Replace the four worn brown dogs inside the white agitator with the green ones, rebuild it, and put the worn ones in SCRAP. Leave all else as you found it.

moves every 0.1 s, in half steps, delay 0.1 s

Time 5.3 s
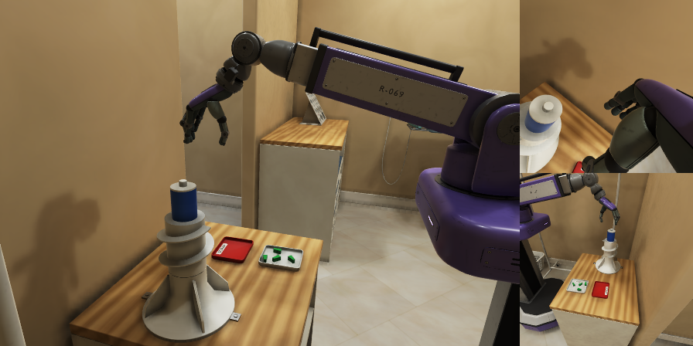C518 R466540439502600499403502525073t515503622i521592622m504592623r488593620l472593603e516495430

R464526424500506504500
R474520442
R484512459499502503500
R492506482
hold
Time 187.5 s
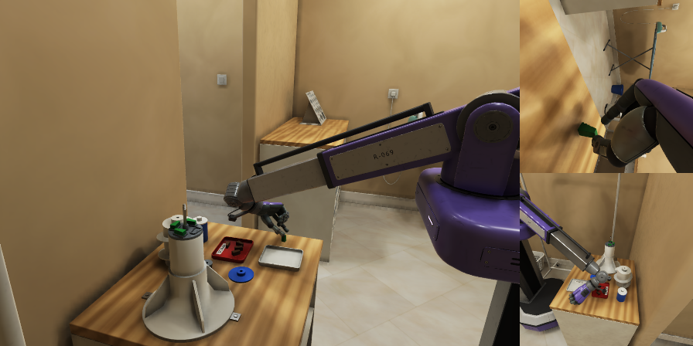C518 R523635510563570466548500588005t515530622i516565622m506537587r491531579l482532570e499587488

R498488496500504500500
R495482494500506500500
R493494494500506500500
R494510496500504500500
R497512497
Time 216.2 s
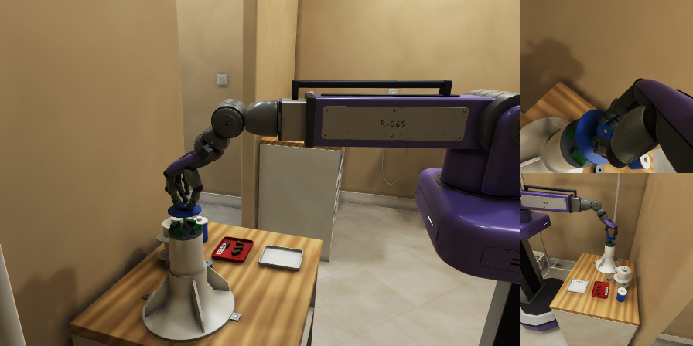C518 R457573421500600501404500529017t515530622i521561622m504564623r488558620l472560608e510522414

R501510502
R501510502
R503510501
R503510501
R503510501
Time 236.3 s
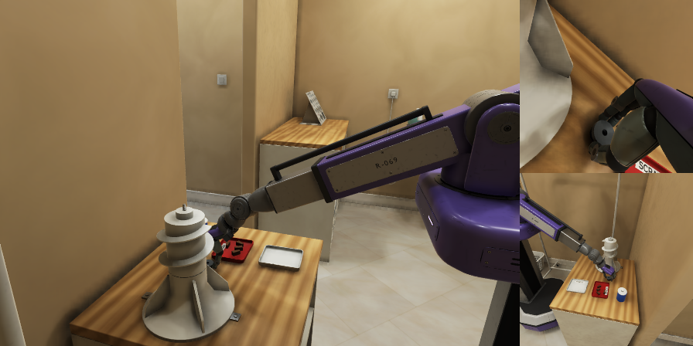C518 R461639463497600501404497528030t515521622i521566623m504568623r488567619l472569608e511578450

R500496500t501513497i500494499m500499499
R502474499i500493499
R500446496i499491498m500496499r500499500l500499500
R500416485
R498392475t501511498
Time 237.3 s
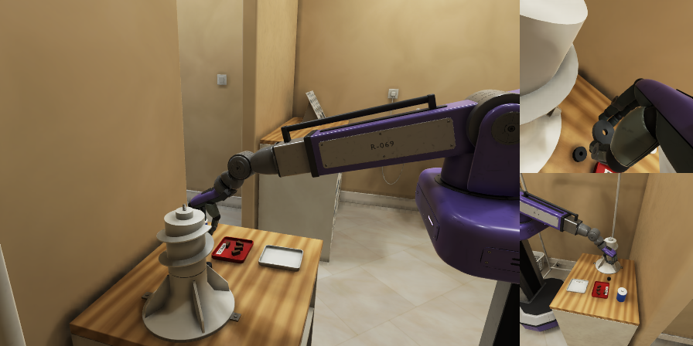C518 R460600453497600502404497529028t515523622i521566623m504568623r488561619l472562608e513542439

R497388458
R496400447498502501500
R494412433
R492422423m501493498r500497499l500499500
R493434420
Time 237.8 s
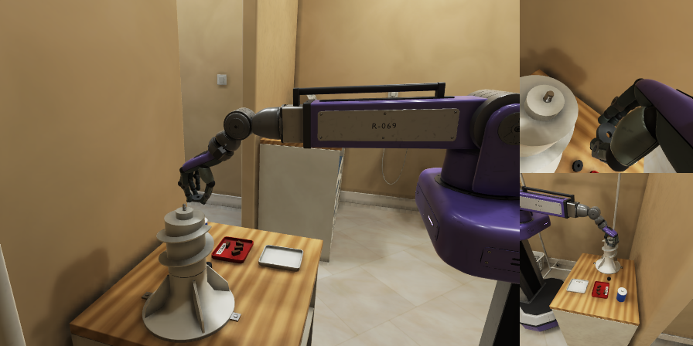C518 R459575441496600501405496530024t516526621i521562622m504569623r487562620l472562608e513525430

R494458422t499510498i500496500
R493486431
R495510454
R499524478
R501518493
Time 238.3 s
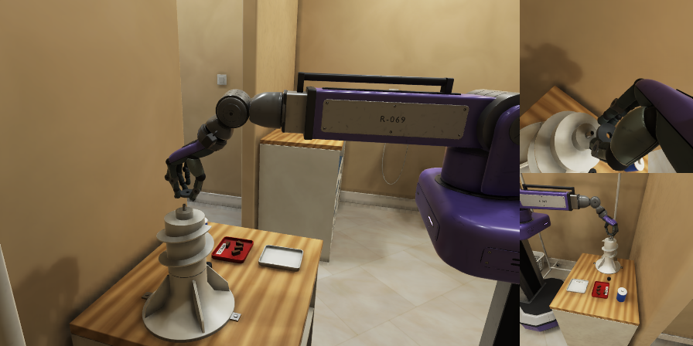C518 R457568422497600501405496530022t516526622i521560622m505568623r487561619l472562608e512520414

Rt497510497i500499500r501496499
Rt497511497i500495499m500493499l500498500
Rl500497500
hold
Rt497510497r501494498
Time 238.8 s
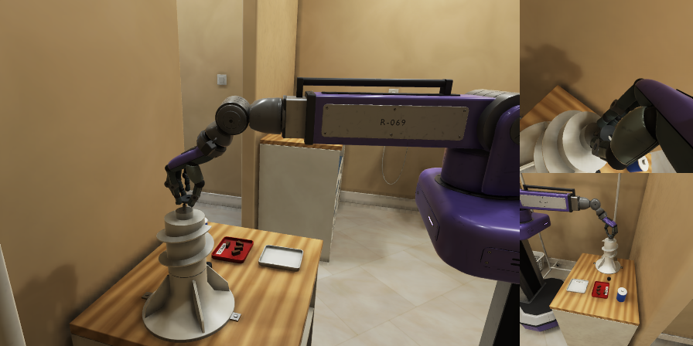C518 R457570421497600501404496529017t516528621i521555621m505565623r487562620l472559608e512520414

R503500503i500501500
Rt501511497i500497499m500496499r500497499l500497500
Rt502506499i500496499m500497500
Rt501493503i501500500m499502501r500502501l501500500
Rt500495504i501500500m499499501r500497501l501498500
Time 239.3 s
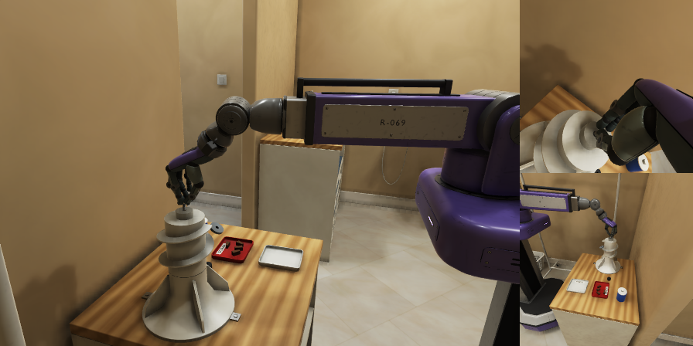C518 R457570421497600501404496529000t515540618i521552620m505559622r487558619l472557607e512521414

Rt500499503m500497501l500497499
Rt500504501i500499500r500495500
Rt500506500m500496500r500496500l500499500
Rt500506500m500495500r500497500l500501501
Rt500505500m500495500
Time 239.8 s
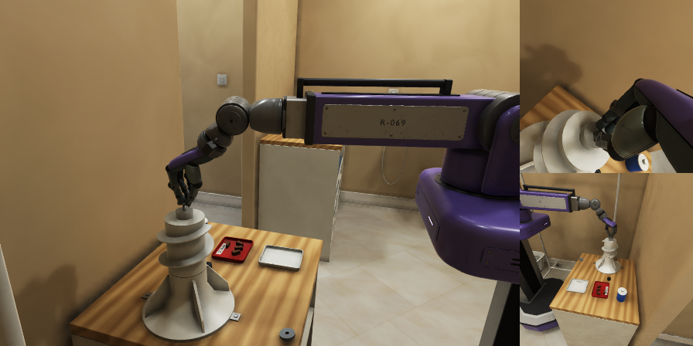C518 R457570421497600501404496529000t515539622i522552620m504555623r487553619l472554607e512521414

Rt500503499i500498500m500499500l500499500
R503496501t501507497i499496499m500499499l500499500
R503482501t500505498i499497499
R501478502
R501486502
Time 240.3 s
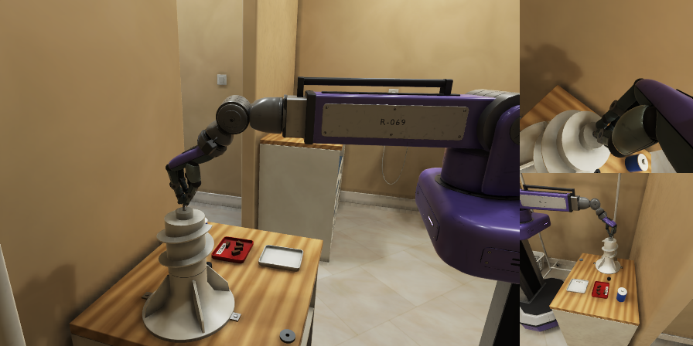C518 R457568421497600501404496529000t515542622i521552620m504552622r487552619l472554607e512519414

hold
hold
Rt501503499i500499500
Rt500494501i500510502m500499499r500498499
Rt500478504i500524504m501490487r502490492l503495498
Rt500461504i498540501m502486478r503482477l509485489
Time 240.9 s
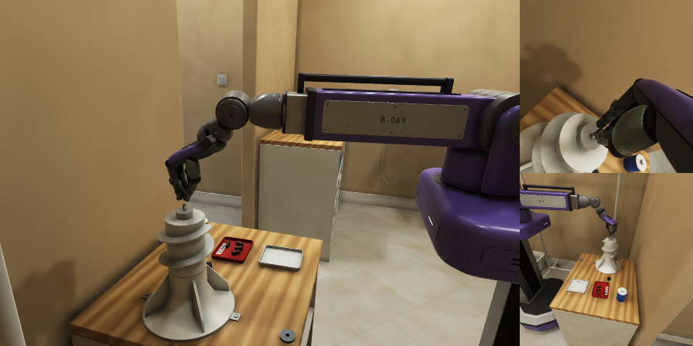C518 R457567421497600501404496529000t515539622i521558622m504551621r488551619l472553607e512518414

Rt501460500i495537497m502488473r503483466l510480474
Rt501471497m501495477r502490471l507486468
Rt500482496i497513496r501497483l503494475
Rt502490498m500500494l502499489
Rt502495499l501500498
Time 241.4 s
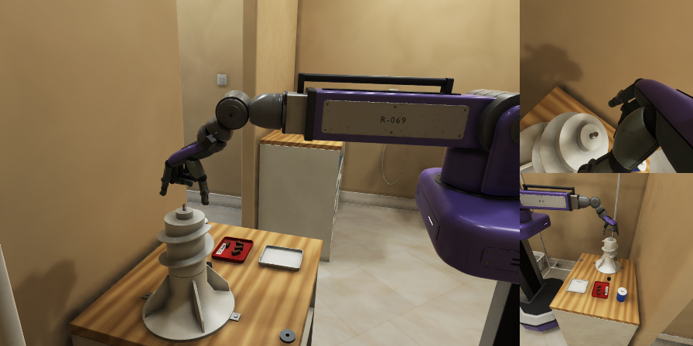C518 R457567421497600501404496529061t515492623i516601619m506537588r492531581l481532573e512518414

R503498501500496500500t499502499i499496501r500501497l500500498
R504494500500488500500t498507499i499492502
R508492499500478500500t498510500i499490503
R513492499500464500500t500510500i500492502
R516494497500452500500t500509498i500493497
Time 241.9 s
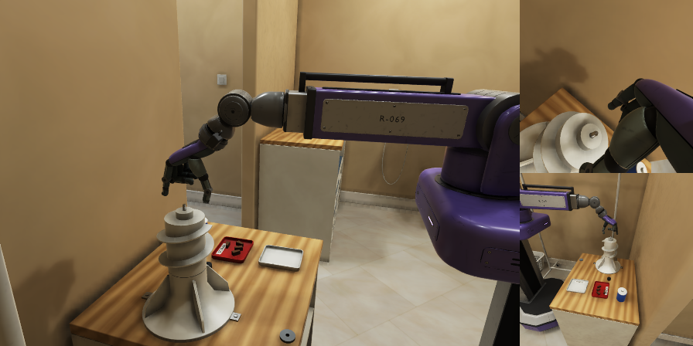C518 R458566421497600501402497518052t515498622i515594621m506537587r492532578l482532571e513518416

R518494496499446498500t500511491i500492491
R517496495499442498500t500510488i501490486
R520496496499442498500t500509488i501491486
R520498496499442498500i501496493
R522498495499442498500t500504497i500499498
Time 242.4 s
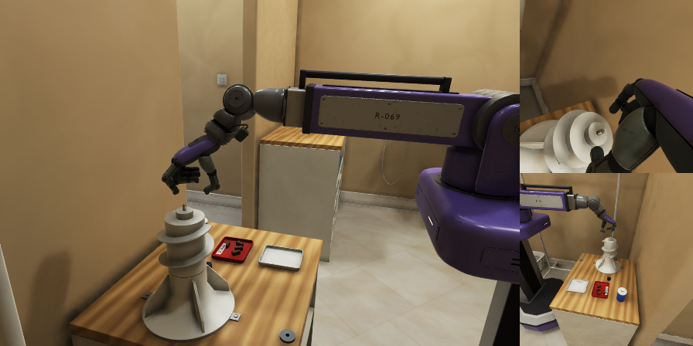C518 R463565419498600500407498463028t515514608i516579606m506536587r492532578l482532571e513516428

R522502495499442498500t500503499i500498500m500499499r500499499l501500499
R523504492499442498500t500501499i500500499m500500499r500499500l501500500
R525508491499442498500t500501499i500499499
R526514490499442498500t501504499i501497499m500500498r500500498l501500499
R527520492499442498500t501500499i500500499m500500501r499500500l500500501
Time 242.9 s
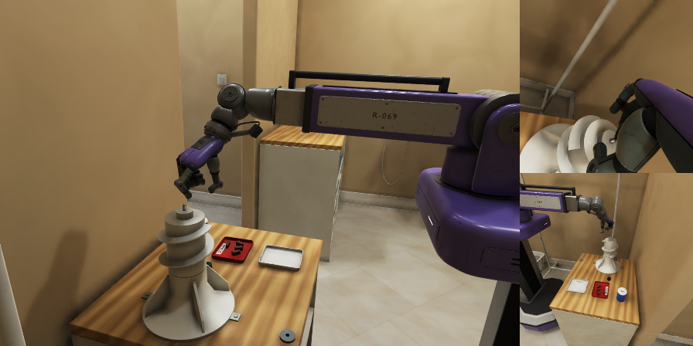C518 R468567417498600499434498425025t515517607i516578606m506536586r492531578l482532570e510517434

R529528491501442497500t501500500m500500501
R531534491501442497500t500499500i500501500
R535540489501442497500
R538544487501442497500r500500499l501501500
R542552486501442497500
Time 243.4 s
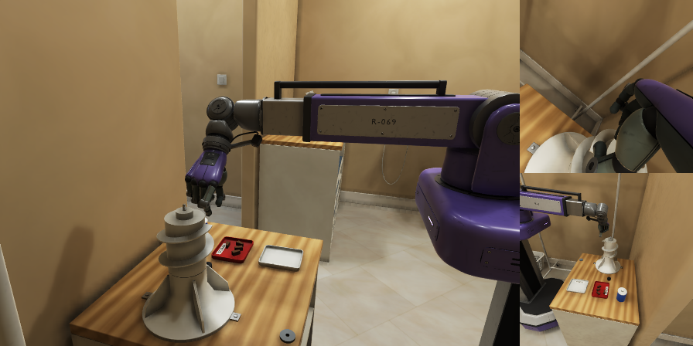C518 R476575414499600499481499402024t516518606i516578605m506536587r491531579l481532571e503523436

R547560483501442497500
R556574479501442497500
R565584478502448499500
R572592475500454500500
R576596473500464500500
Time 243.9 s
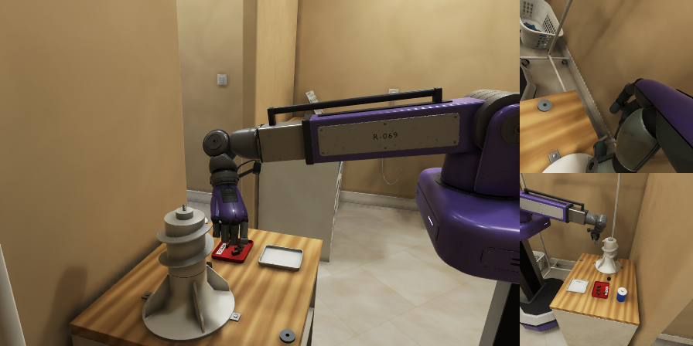C518 R492597408499600500535500406024t516518606i517578605m506536587r491531578l482532570e503542428

R576598473501474497500
R576598473501484497500
R574596474500490500500
R572590475
R565580478500498500500
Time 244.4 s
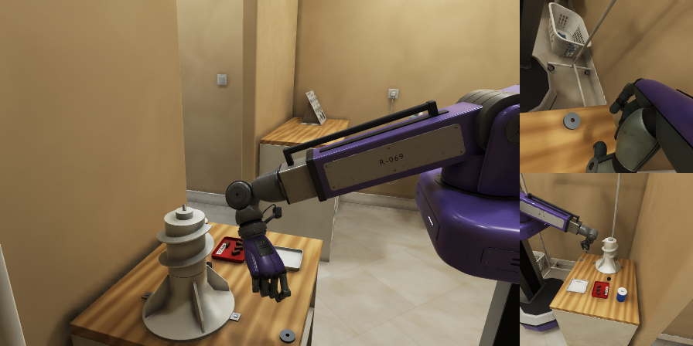C518 R512624400500600500549500413024t516518606i517578605m506536587r491531578l482532570e518563420

R552566484
R531550491
R514534496
R504516500
hold
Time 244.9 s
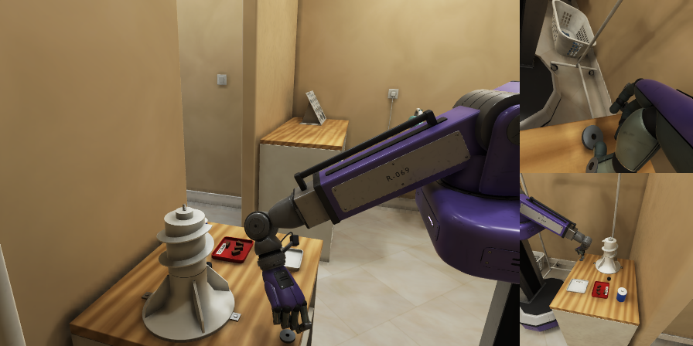C518 R519636398500600500549500413024t516518606i517578605m506536587r491531578l482532570e524573417

hold
hold
hold
R500498500
R498498501
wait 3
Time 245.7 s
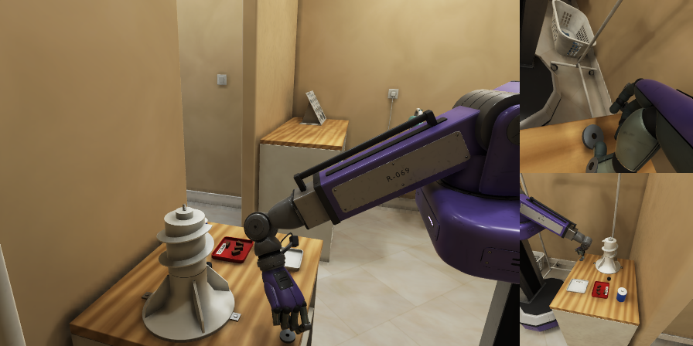C518 R519636398500600500549500413024t516518606i517578605m506536587r491531578l482532570e523573417

R500512500
R498524501
R498528501
R496528502
R498528501
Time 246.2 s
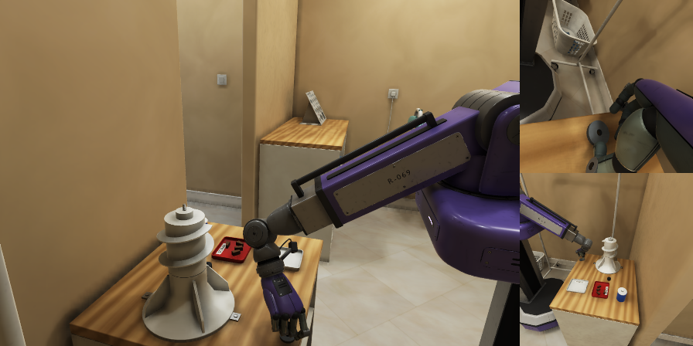C518 R518641398500600500549500413024t516518606i517578605m506536587r491531578l482532570e523576418

R499524503
R499512503
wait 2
R502500499
hold
R501500502
R501502502
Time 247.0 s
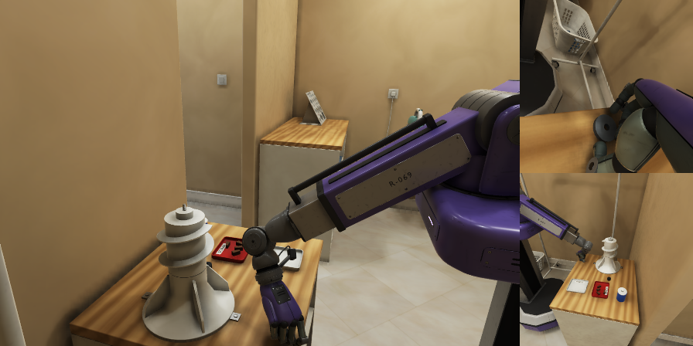C518 R518645398500600500549500413024t516518606i517578605m506536587r491531578l482532570e522581418

Rt500501499i500498500
Rt501504498i500495500
hold
Rt501504498i501495500
Rt501505499i501495500
Rt501505500i501495500
Ri500495500
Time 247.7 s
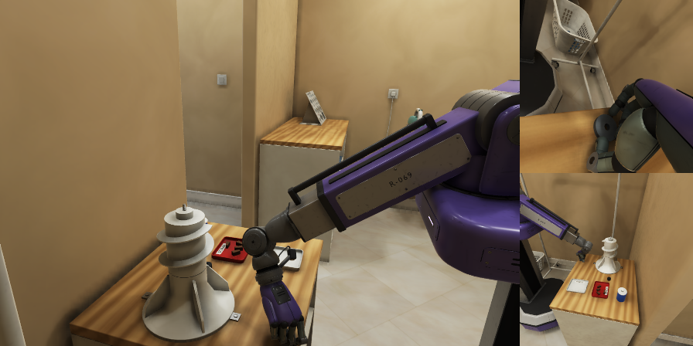C518 R518645398500600500549500413015t517524604i517573605m506536587r491531578l482532570e522581418

Rt500499500i500499500
Rt499502499i500496499m500499498r500499497l501500498
Rt500503499i501496498m500498496r501499496l502499496
Rt500504499i501495499m500498496r501499496
Rm500498496r500499496l502499496
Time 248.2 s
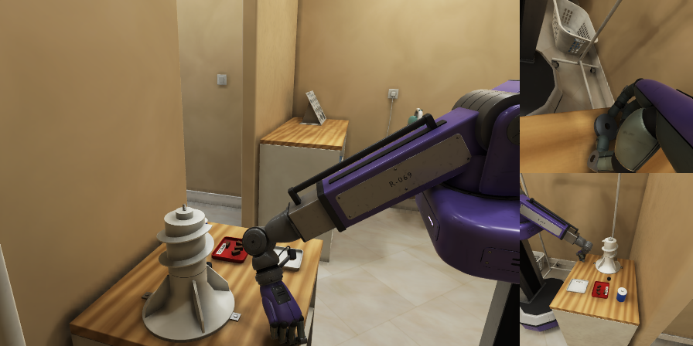C518 R518645398500600500549500413012t517525604i518570605m506534583r492530575l483531567e522581418

Rm500498496r500499496l501499496
Rm500499496r500499496l501499496
R501502502m500499496r500499496l501500497
Rm500499496r500499496l501500497
hold
Rt501504499m500500497r500500496
hold
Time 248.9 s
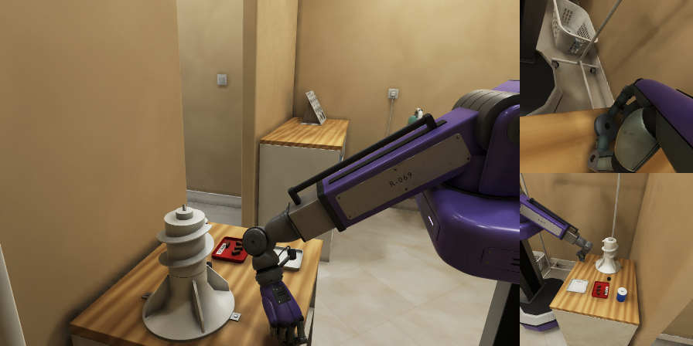C518 R518645398500600500549500413011t517525604i518570605m506532575r492528568l484530560e522581418

hold
R501494502m500500498r500500497l500501500
R501486502
R500480500t500505498
R500480500t500504499i500496499r499501498
R501480502
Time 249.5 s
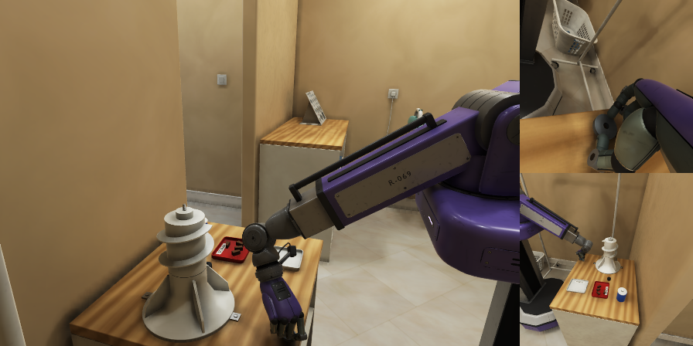C518 R518642398500600500549500413009t518526604i518569605m506532573r492529566l483531559e522579418

R503482501
R503488501
hold
hold
Ri501495498r500500498
R498496501
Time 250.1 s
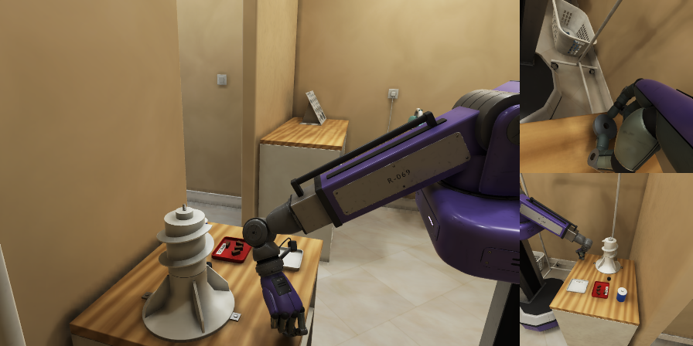C518 R518639398500600500549500413009t518526604i517569606m506532573r492529566l483531558e522576418

R487480501500508500500
R473458503499520498500
R454434505499536498500
R438416508499548498500
R428404510499554498500
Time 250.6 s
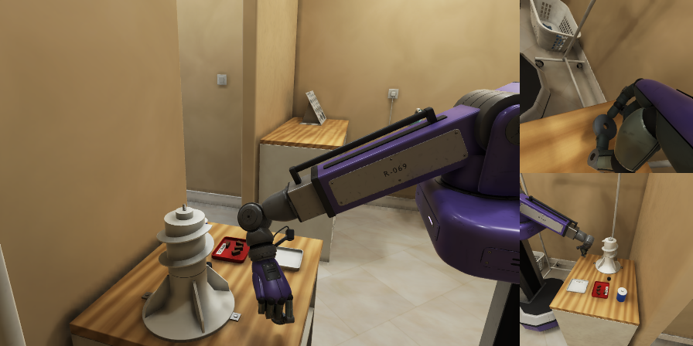C518 R510629399501600500532500405009t518526604i518569605m506532573r492529566l483531558e520569420

R426400511499556498500
R427398513497556499500
R427396513497558499500
R431394513497556499500
R434392514497554499500
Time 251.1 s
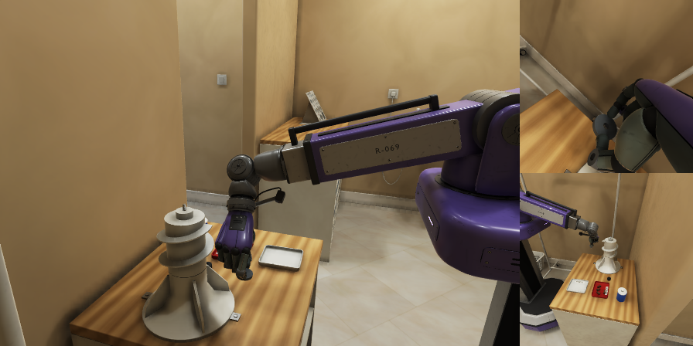C518 R489599402503600497476498403009t518526604i518569605m506532573r492529566l483531558e514544426

R435396516497554499500
R435400516498556501500
R436414518498556501500
R436434520496556502500
R437452521496558502500
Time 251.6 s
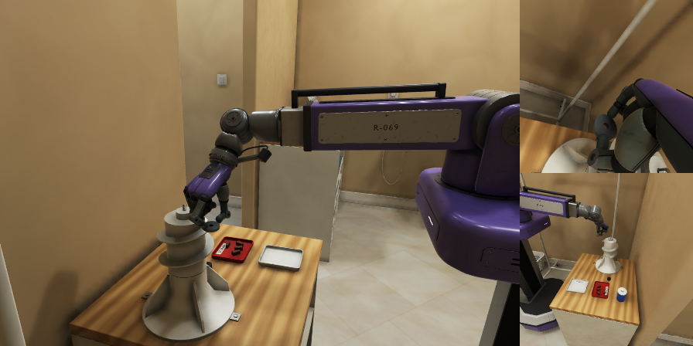C518 R472575406502600494432497427009t518526604i518569605m506532573r492529566l483531558e511525427

R440464522498558501500
R440472522498558501500
R444478523496558502500
R450480525497558503500
R455482527499558503500
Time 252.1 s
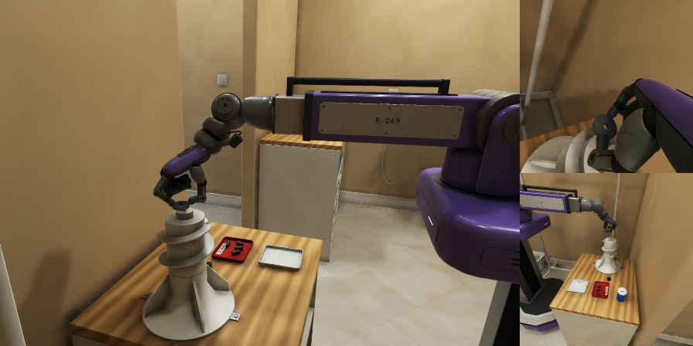C518 R457569411499600490406496466009t518526604i518569605m506532573r492529566l483531558e508520425

R460484529499558503500
R469484529499558503500
R487486530499552503500
R504488529499546503500
R527494527499534503500
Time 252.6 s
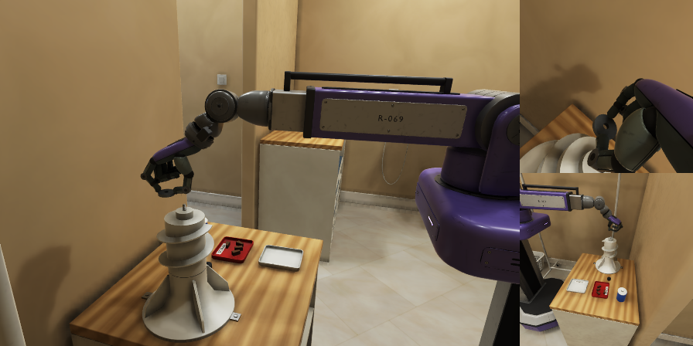C518 R450565418493599490401495515009t518526604i518569605m506532573r492529566l483531558e506518419

R543500523501522502500
R542516516501512502500
R527530508
R512536503502502499500
R505532502
